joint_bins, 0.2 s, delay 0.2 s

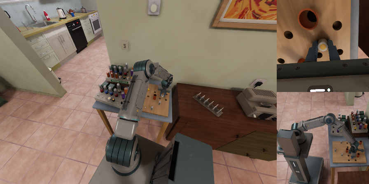R joints 80 62 -28 78 34 49 -30, -6 -611 35, 0 0 -100, -100 -5 0, 24. Torso joints 541. Base. Head -67 47. Camera -45 77 773, 27 -63 -73, -92 -40 0

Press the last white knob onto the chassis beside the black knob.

126 121 126 132 126 131 129 0 128 128 128 128 128 128
